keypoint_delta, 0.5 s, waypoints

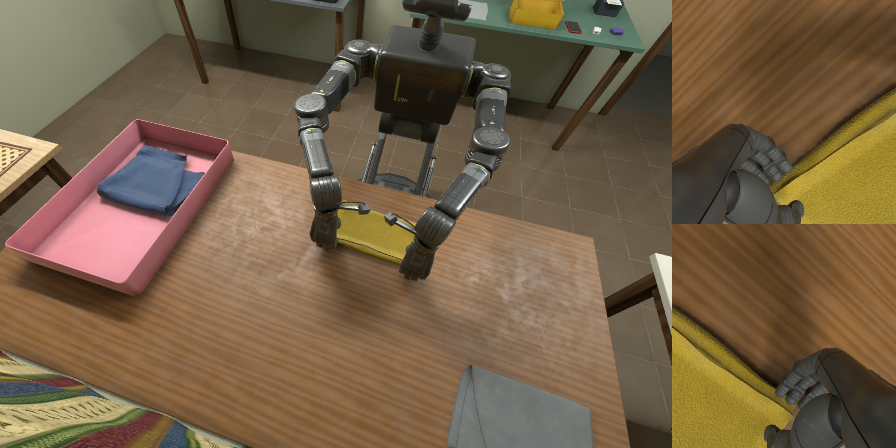R 15 822 539, 20 81 55, -24 58 -78, 30, tips 15 24 124, 21 69 125, 4 70 125, -13 70 122, -28 72 109. L 230 822 454, 21 81 55, 34 -59 74, 30, tips 15 -24 124, 21 -70 125, 4 -69 126, -13 -70 122, -27 -72 109. Base. Camera 870, 2 82 57, 100 -2 0

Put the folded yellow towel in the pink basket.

R498481494494514488490511476t500500500i500500500m501501500r500500500l501499501 L497480494495516486490512474t500500500i500500500m500500500r500500500l500500500
